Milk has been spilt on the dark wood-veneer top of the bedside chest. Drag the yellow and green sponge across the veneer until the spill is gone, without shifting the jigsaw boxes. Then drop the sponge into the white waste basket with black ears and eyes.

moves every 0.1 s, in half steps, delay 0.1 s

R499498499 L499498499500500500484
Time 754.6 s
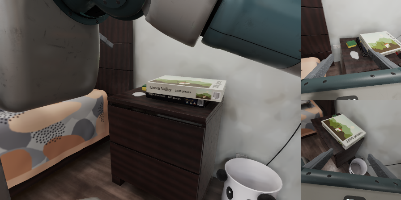C517 R592497400484567572596494526128e591512294 L437505494565555553573475436128e313492448

L503502503
L511508509500498503500
L526522522498496507500
L546538536497492511500
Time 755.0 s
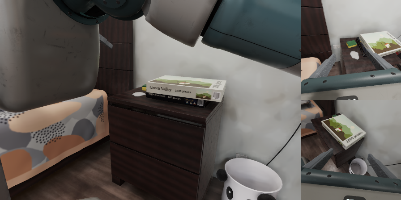C517 R592497400484567572596494526128e591512294 L438506494564555553573475437112e313493448

L567552552497490517500
L582564562494488520500
L591568568494486523500
L595572570492486524500
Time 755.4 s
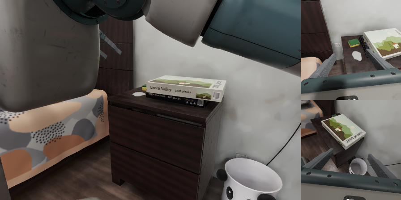C517 R592497400485567572596494526128e591512294 L448514503557562554578480441112e330506458

L595574570492486524500
L593574571491486522500
L593574571490488521500
L593574571490488521500e648524530
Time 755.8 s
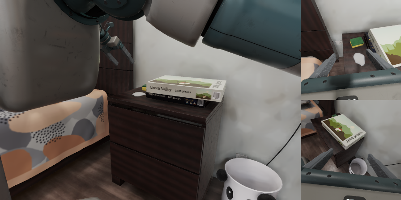C517 R592497400485567572596494526128e591512294 L463526514545571555584487448112e354514468

L593574571488488520500
L593574571488488520500
L593574571487488518500
L593574571487488518500
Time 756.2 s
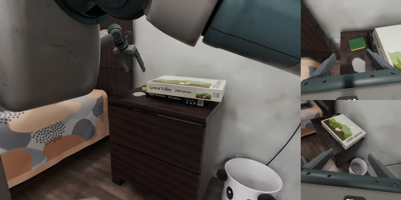C517 R592497400485567572596494526128e591512294 L476536524534578552588493453112e376517472

L591570568486488517500
L584566564487490515500
L568552554491492511500
L549538539493494507500
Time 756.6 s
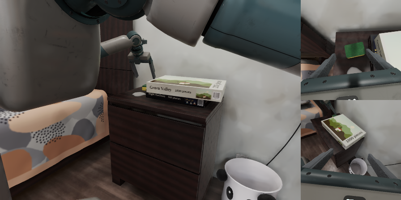C517 R592497400484567572596494526128e591512294 L492549536522586546591499459112e399514474

L528524523
L512512513499496501500
L503506506500498500500
hold
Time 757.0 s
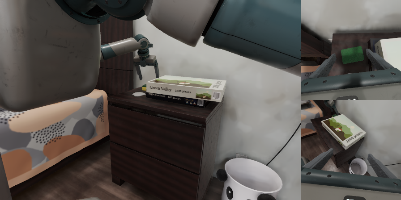C517 R592497400484567572596494526128e591512294 L497553540519588545592500461112e410512473

hold
hold
hold
hold
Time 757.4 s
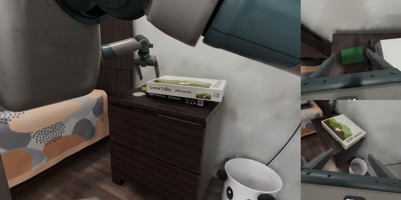C517 R592497400484567572596494526128e591512294 L498553540519587545592500461112e410512473

L497496500
hold
hold
L497508503
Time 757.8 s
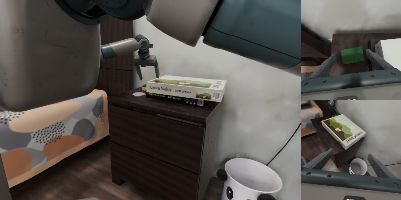C517 R592497400484567572596494526128e591512294 L498553540519587545592500461112e410512473

L499524504
L500546508
L503562511
L501562513
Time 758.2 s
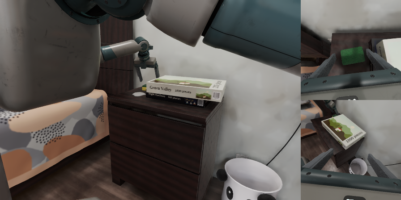C517 R592497400484567572596494526128e591512294 L498557541519587545592500461112e410513473

L503552511
L500532508
hold
hold
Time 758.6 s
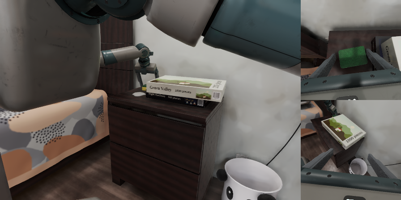C517 R592497400484567572596494526128e591512294 L498565543519588545592500461112e412516471

hold
hold
R497498500500500500472 L499498499500500500470
hold
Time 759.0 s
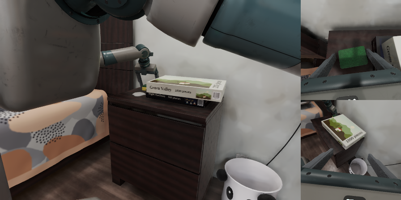C517 R592497400484567572596494526128e591512294 L498566543519587545592500461111e412516471

hold
hold
L497500497
L493502487500504500500
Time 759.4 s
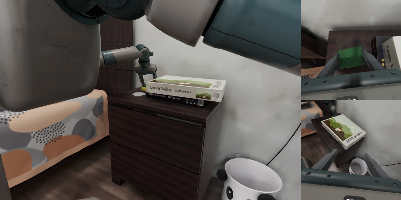C517 R592497400484567572596494526100e591512294 L498566543519587545592500461083e412516471

L488504473500508500500
L478506449500516500500
L470504429500522500500
L465504414499526499500
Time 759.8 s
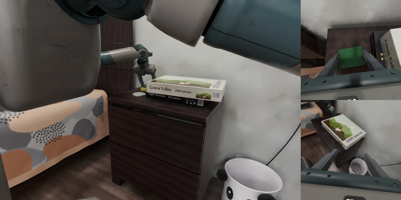C517 R592497400484567572596494526100e591512294 L497566538521587544590500457083e408518471

L459504409499526499500
L457504406497522500500e421534490
R497496500 L452502407499516501500
R496488504499500499500 L449502407499510501500
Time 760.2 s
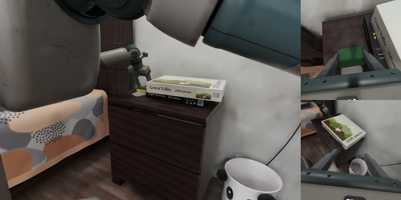C517 R592497400484567572596494526100e591512294 L491566525527587542584500446083e395523470

R491474508496502499500 L447502410
R481452521493502498500 L445502411
R468434533490504498500 L444502415
R450426549489502497500 L445502431
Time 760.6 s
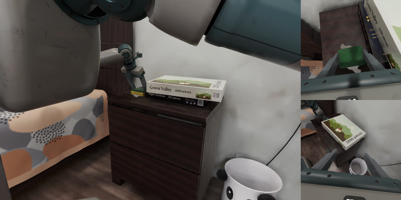C517 R591493402485569571597495526100e592510296 L483566511528587541582500443083e384527468

R431428561486502497500e528422604 L449502452
R412444568486500497500e519432615 L461502488
R398464573487498498500e512436605 L478502518
R390488576490496498500e505456595 L503502550
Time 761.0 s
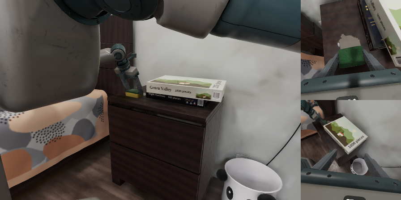C517 R580483411487574565597495525100e596499312 L476566504528587541582500443083e376528467

R387510576492494500500 L524502571
R383528574494492500500 L539500581
R383540571496490501500 L545500584
R381548570497490500500 L541500574500502500500
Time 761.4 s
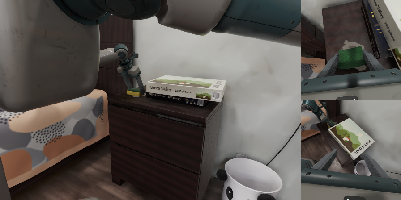C517 R565484422486577562596496527100e597493327 L479567513528587540582500443083e379526468

R383550568497490500500 L530500557
R381552567497490500500 L511500523501506499500
R383552568496490501500 L489498491501510499500e483508494
R383554568497490503500 L466498455501514499500
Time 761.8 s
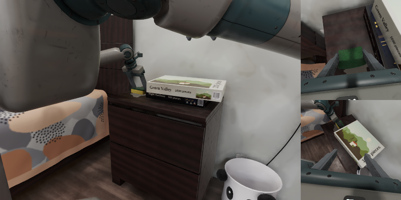C517 R545493434482579559594497533100e593497342 L484567522528588539581500442083e386524470

R383554568499490501500 L446500430500518500500
R381554567497490500500 L437500411500520500500
R383552566497490500500 L433500404500522500500
R391550563497490500500 L434500403500522500500
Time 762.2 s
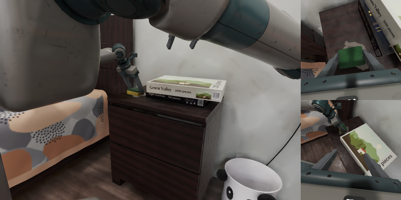C517 R527501445479580556592498538100e586502357 L477566512532587537575500434083e376525468

R401546556497490500500 L438500407499524501500
R423536544 L451498420499520501500
R446524530 L462498437499518501500
R469512516 L478498460
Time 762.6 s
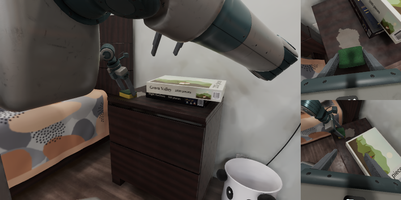C517 R512509454476581554591499542100e577505370 L468566499536587533567500426083e362525465

L488498479
hold
R499500499
hold
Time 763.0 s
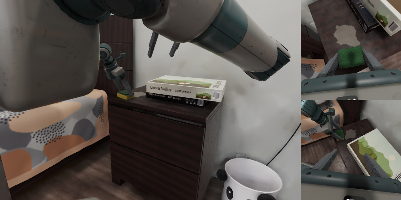C517 R510510455476581554590499543100e575506373 L466566495537587532565500424083e358525464

hold
hold
hold
R501496496
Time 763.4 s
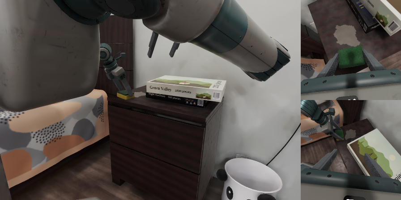C517 R509510455476581554590499543100e575506373 L466566495537587532565500424083e358524464

hold
hold
hold
hold
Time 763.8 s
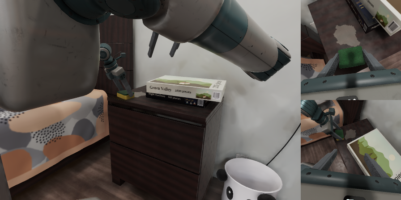C517 R510510455476581554590499543100e575506373 L466566495537587532565500424083e358524464

L500500497500500500530
hold
hold
hold
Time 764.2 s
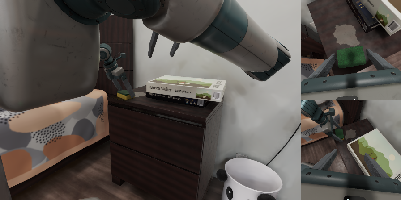C517 R510510455476581554590499543100e575506373 L466566495537587532565500424113e358525464

L499490499
L499478499
R496502501500498500500 L496454496
R487506510500496500500 L492426494
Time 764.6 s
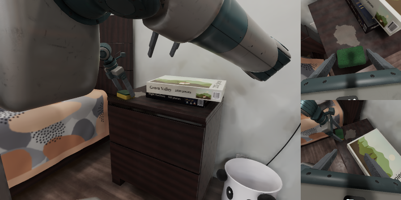C517 R510510455476581554590499543100e575506373 L466565495537587532565500424113e358524464

R470518523497494500500 L482404495500498500500e498464518
R447532540496490499500 L466394502500496500500
R427546557494488497500 L442400514501492499500
R411558569494484497500e429524568 L413414531501486499500
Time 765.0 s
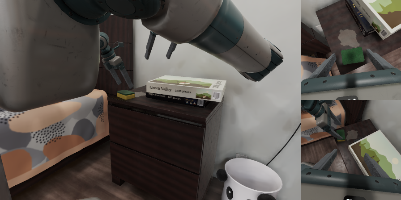C517 R505513459474582551589499546100e572507376 L463551495537587532566500424113e357519467

R401566576494482497500e421526571 L392428543503482497500
R398572579494482497500e414528569 L377438551503480497500
R399576577494484497500e412526565 L370442553504478496500
R404580576496484496500 L367442555504478496500
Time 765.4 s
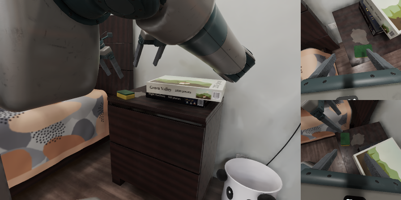C517 R490523471471584546584500554100e561510387 L446540501535586537572500431113e345510466

R407588573497486497500 L369444554504478496500
R410594570497486497500 L375448551503480497500
R417598566497488497500 L394456543504482499500
R427598559497490497500 L420464532504486499500
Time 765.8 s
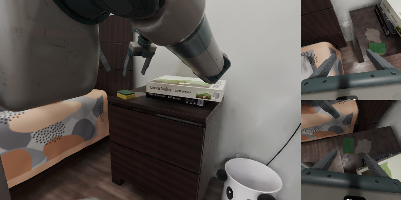C517 R475537483469586540579500561100e547514396 L426532510533585542580499440113e328500459

R441586546499492499500 L450476520
R458568532 L473486509
R476544518 L489492503500498500500
hold
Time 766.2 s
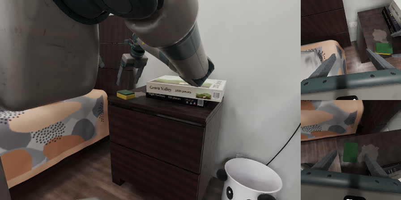C517 R466551490468587537577500564100e537517400 L418529514531584545582500443113e320494454

hold
R500500500
hold
hold
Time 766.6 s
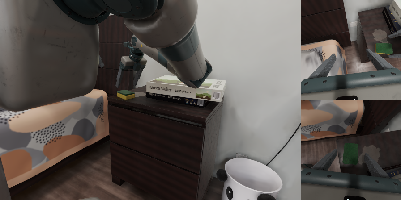C517 R465553491468587538576500564100e535519400 L417528514531584545583500444113e320494454

hold
hold
L504498496
hold
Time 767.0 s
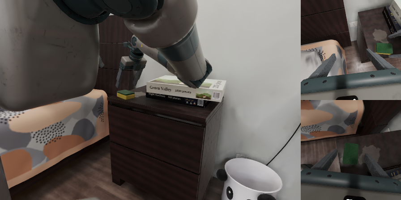C517 R465553491468587538577500564100e535519400 L417528514531584545583500444113e320494454

hold
hold
hold
R499510501500498500500
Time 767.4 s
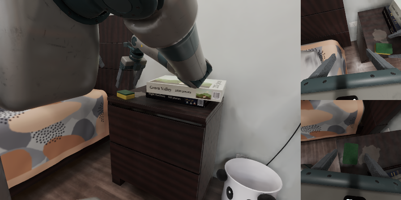C517 R465553491468587538577500564100e535519400 L418528514531584545583500444113e320494454

R496524504500496500500
R493548507500494500500
R490562510500494500500
R490564510500494500500
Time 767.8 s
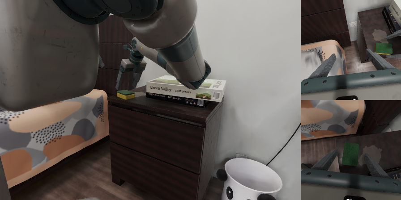C517 R464557492467587537575500566100e534520400 L418528514531584545583500444113e320494454

R491552508
R496530504
R497514500
hold
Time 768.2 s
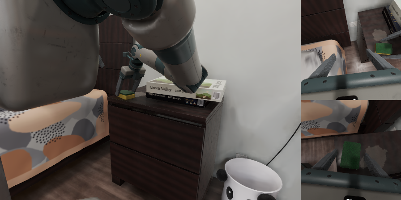C517 R463565494466587536574500568100e531523400 L418529514531584545583500444113e320494454

hold
hold
R500498500501498499460
R500498500501498499460
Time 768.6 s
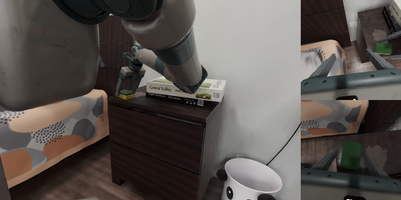C517 R463566494466587536574500568097e531523399 L418528513531584545583500444113e320494454

R501498499500500500469
R500498497
R500498497
R500490497
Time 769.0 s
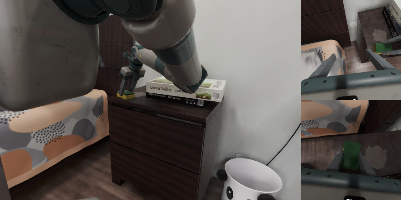C517 R463566494466587536574500568052e531523399 L418528513531584545583500444113e320494454

R500476497
R500456497e498486510
R501440499
R501438499
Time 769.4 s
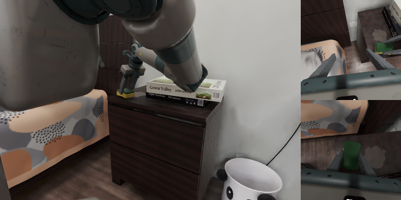C517 R463562494466587536574500568052e532522400 L418529514531584545583500444113e320494454

R500448500
R500466497
hold
hold
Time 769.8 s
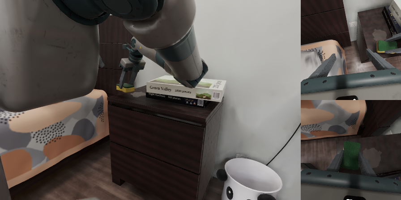C517 R463555494466587536574500568052e532519402 L418528514531584545583500444113e320495454

R501496499
hold
hold
R506486497500502500500
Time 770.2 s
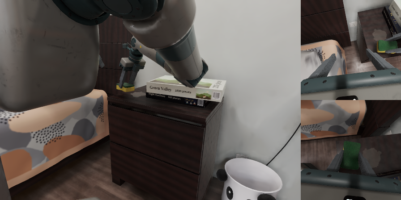C517 R463554494466587536574500568052e532518402 L418528514531584545583500444113e320495454

R513470496501506501500
R530440491501514501500
R546414487503520500500
R567394480501528499500
